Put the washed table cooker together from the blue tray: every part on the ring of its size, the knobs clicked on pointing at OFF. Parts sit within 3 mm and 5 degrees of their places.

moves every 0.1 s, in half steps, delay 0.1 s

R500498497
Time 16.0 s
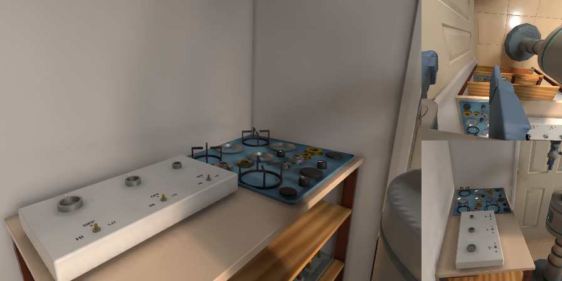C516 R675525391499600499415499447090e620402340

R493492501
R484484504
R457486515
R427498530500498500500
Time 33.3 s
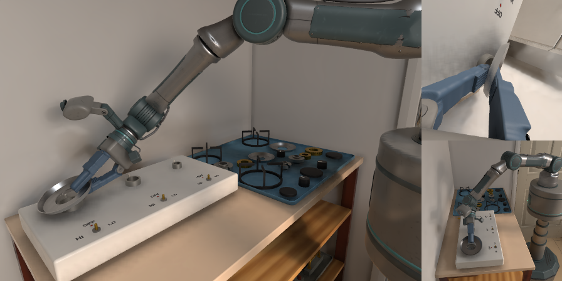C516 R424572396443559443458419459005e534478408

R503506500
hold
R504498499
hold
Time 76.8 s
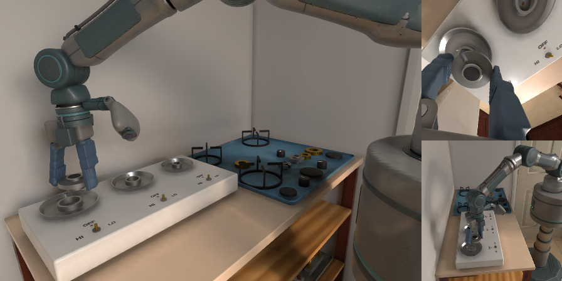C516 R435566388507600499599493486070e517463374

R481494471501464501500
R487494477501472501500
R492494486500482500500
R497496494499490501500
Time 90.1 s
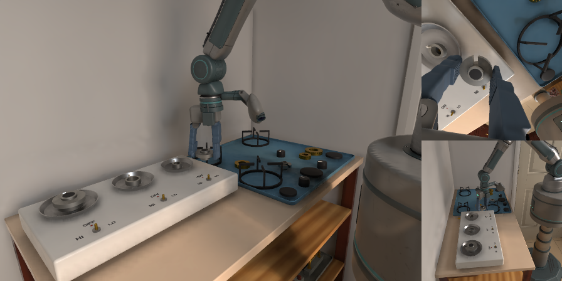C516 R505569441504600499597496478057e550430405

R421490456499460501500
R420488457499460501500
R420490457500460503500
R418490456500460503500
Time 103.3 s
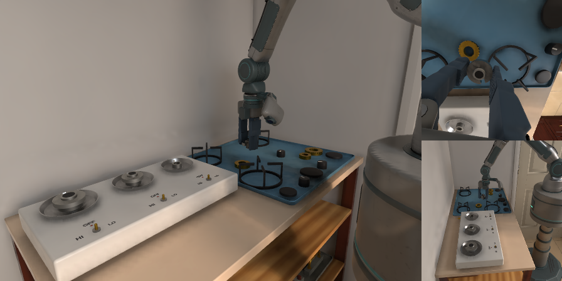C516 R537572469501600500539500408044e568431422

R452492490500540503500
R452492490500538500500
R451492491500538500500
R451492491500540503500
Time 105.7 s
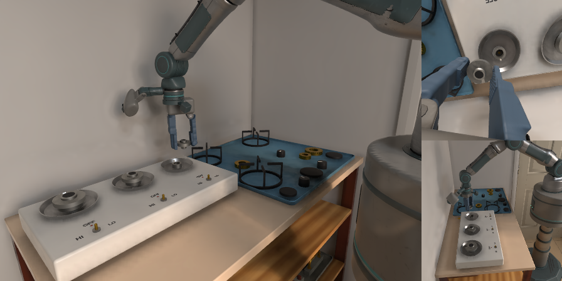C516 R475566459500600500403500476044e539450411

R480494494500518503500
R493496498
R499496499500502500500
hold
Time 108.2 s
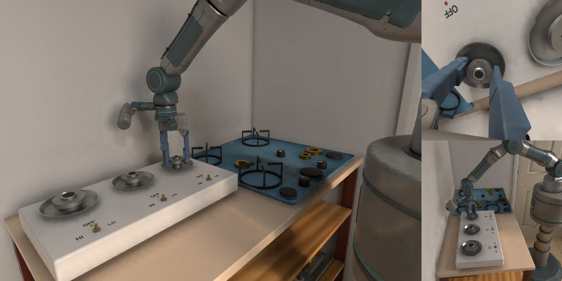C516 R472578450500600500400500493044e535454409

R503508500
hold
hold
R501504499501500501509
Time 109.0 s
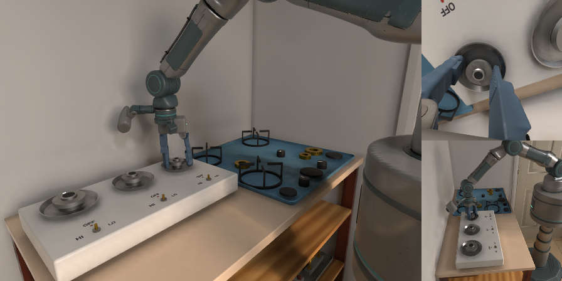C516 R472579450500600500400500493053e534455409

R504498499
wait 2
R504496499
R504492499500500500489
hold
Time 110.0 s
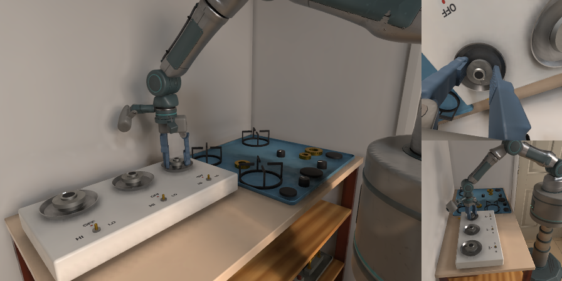C516 R472578450500600500400500493045e535454409

hold
hold
R503496497500496500500
R503496497500490500500
R504496496500482500500
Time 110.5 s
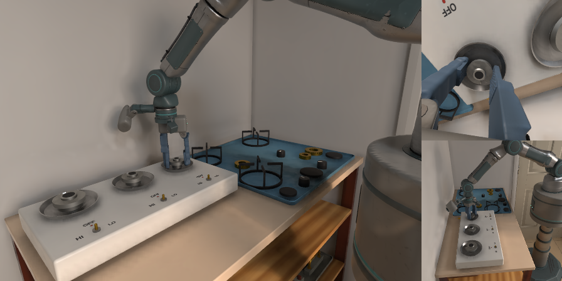C516 R472578450500600500400500492044e535454409

R503496494500478500500
R503496494500480500500
R503496497500486500500
R503496497500492500500
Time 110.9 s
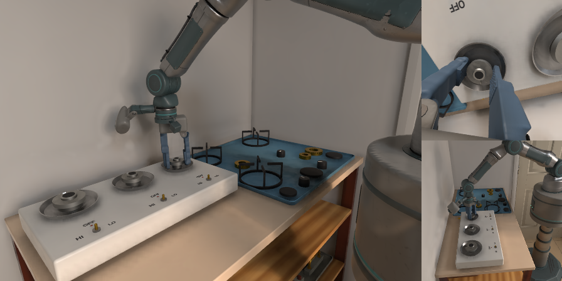C516 R472578449501600500403501477044e535453408

hold
hold
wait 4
R503498500499500501510
R503498500499500501509
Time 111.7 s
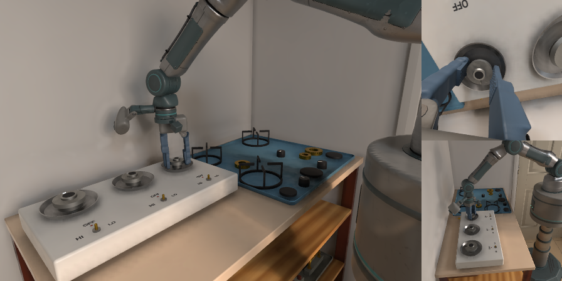C516 R472578449501600500403501475044e535453408

hold
hold
hold
hold
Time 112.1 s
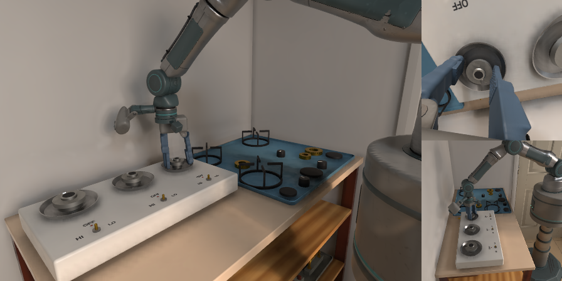C516 R472578449500600499403500475053e535454408

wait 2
R500482497
R499464499501500501525
R504438502
R517428506500502500500
R543444520501504501500
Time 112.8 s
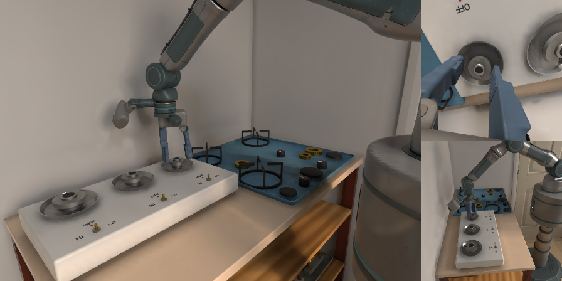C516 R472570449499600500403499475063e538447407

R569476537501506501500
R591500549501508501500
R601510554504510502500
R604512554504510502500
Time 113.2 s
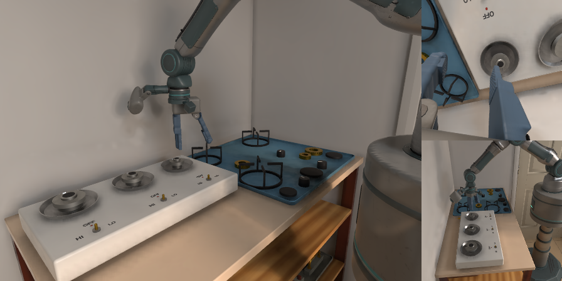C516 R484566456498600501402499479078e544441410

R604510554504510502500
R605512555504510502500
R607512557504510502500
R607512557504510502500
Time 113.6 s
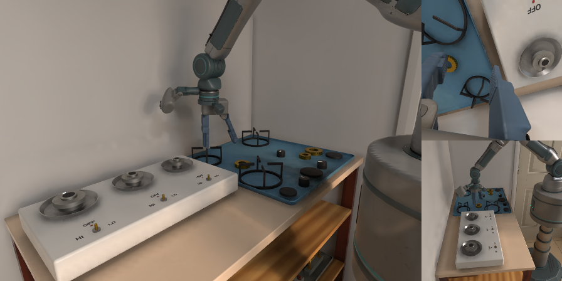C516 R508569469496600504401497487078e557435418

R605512555504510502500
R604512554504510502500
R605512555504510502500
R605512555506510500500
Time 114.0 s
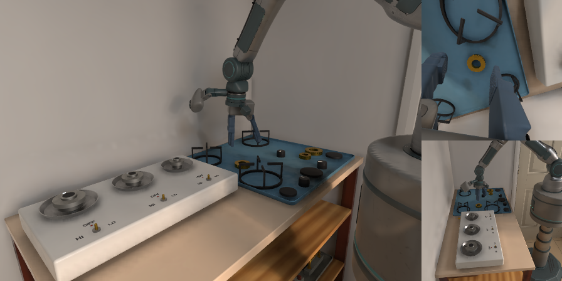C516 R529572480495600507400495494078e569434426

R607514554506510500500
R604512554504510502500
R604512554504510502500
R604512554506510500500
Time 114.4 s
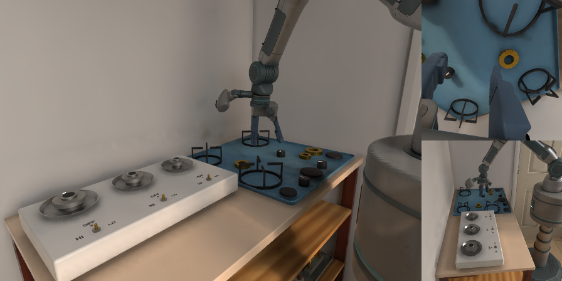C516 R551575492493599510400493501078e581435433

R604512554506510500500
R604512554506510500500
R603512555506510500500
R604512554506510500500
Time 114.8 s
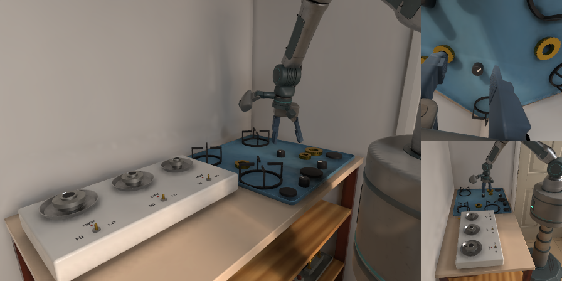C516 R573578504493599514401492508078e593439440

R603512552504510502500
R601510551504510502500
R594510549506510500500
R573508538
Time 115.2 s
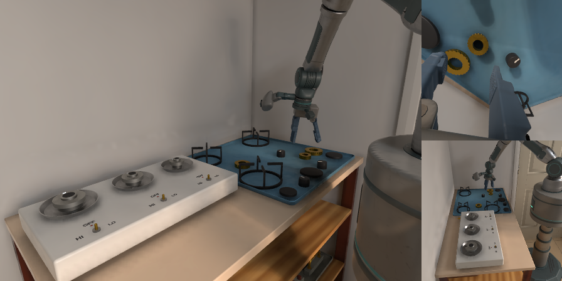C516 R594581516493598517402490515078e606444445

R549504523503504500500
R522500509501504499500
hold
R497498497501500499500
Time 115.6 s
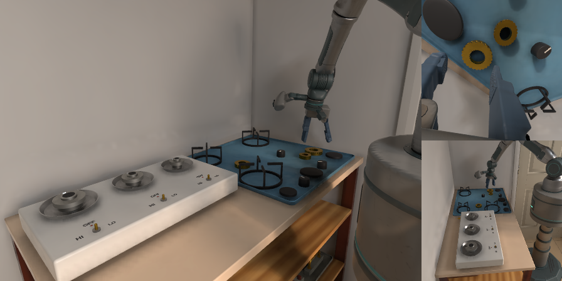C516 R603583520493598518402490518078e609446446

hold
hold
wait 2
R497496497
R496496496
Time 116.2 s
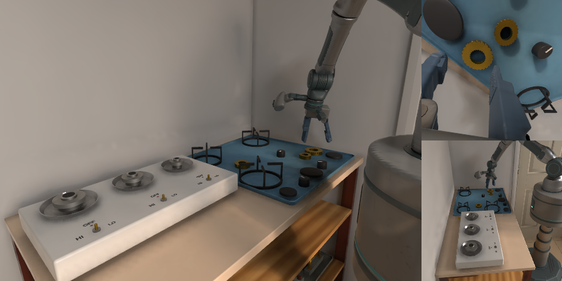C516 R603583521494598519402490518078e609446446

hold
hold
hold
R497512497
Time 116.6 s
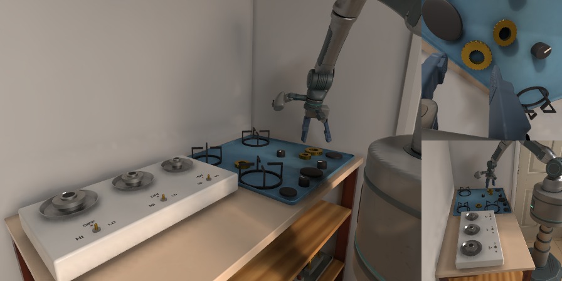C516 R602583520494598519402490518078e609446446

R496528496
R494542497
R496542498
R497534497
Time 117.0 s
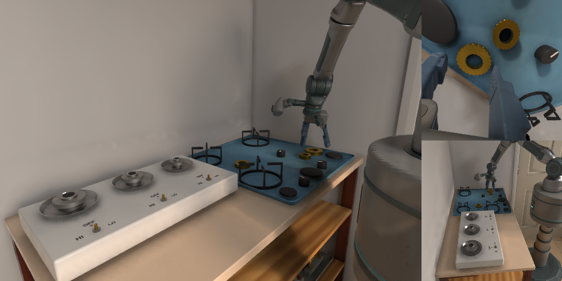C516 R602591520494598518402490518078e608452449

R500518497
R500506497
R500502497
hold
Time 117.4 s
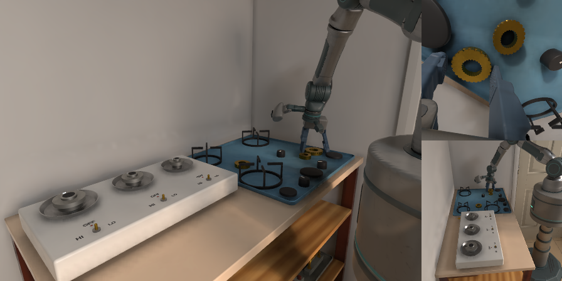C516 R602594520494598519402490518078e608454450

hold
R499496499500500500487
hold
hold
hold
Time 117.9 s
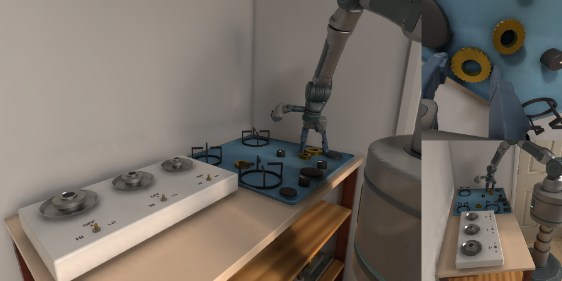C516 R602594520494598519402490518068e608454450

R500498497500500500495
hold
hold
R497482494
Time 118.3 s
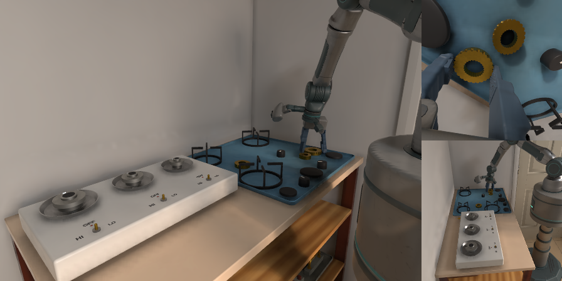C516 R602594520494598518402490518068e608454450

R493470493
R485462489501498499500
R475464482501496499500
R460470471500494500500
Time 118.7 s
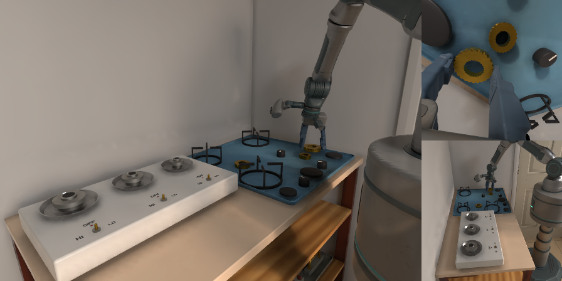C516 R599588518494598519402490516068e607449448

R446474462500492500500
R428476452499490499500
R413474441499488499500
R403474437500486500500
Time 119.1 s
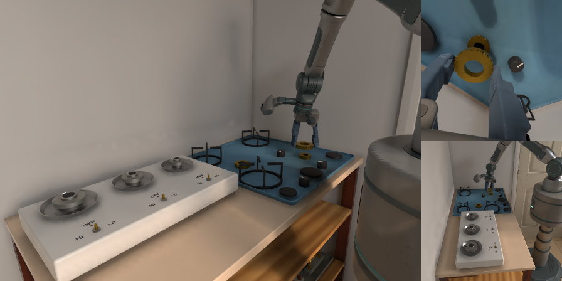C516 R585584509493598518401491510068e598442443

R404476434499486501500
R405476435499486501500
R403476437500486500500
R402476435500486500500
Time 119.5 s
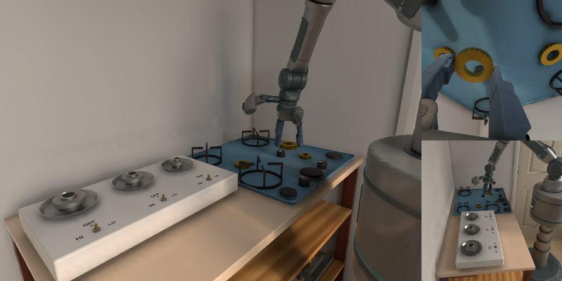C516 R565579496491598518400491500068e587435435

R404476434499486501500
R405476435499486501500
R403478437499486501500
R402480435500486500500
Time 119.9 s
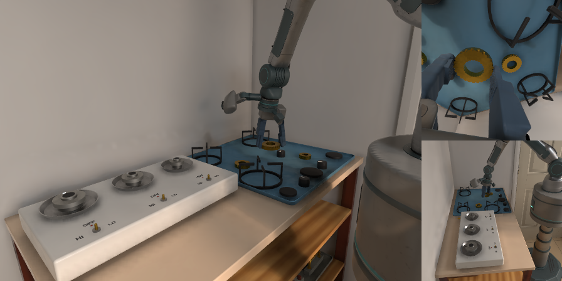C516 R547576485489598516401491491068e579432429

R402482435500486500500
R405484435500486500500
R405486435499486501500
R403486437499486501500
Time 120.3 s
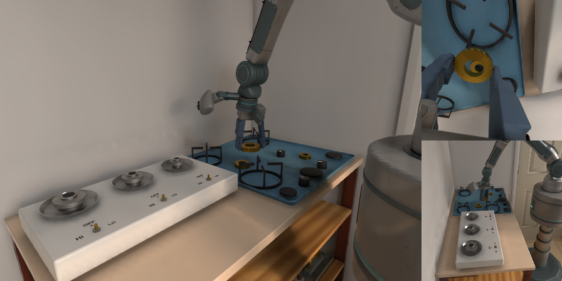C516 R525572470488598515402491480068e565429418

R403486437499486501500
R405486435500486500500
R405486435500486500500
R405486435500486503500
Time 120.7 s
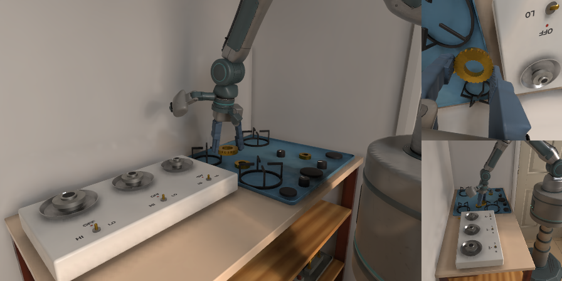C516 R504570457487598514405491470068e555430410

R405488435500486503500
R406488437499486501500
R405486435500486500500
R406486437500486500500
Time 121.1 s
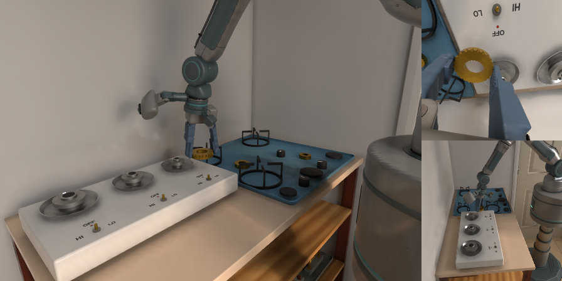C516 R487569445485598512408491462068e548432403

R408486435499486501500
R408486435499486501500
R406484437500486503500
R406486437500486503500
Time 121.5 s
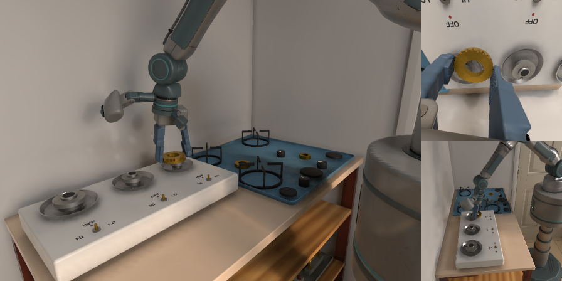C516 R464566430484598511413491452068e537437393

R406486437500486503500
R406486437500486500500
R406484437500486500500
R408486435500486503500
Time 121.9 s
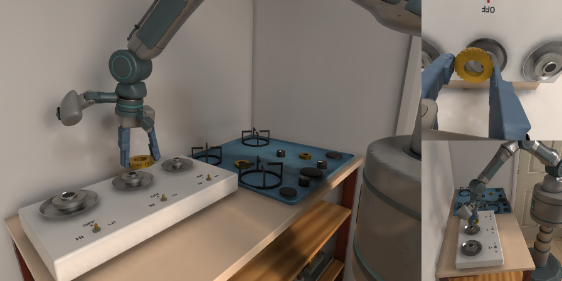C516 R443564417484598509418491444068e528446386

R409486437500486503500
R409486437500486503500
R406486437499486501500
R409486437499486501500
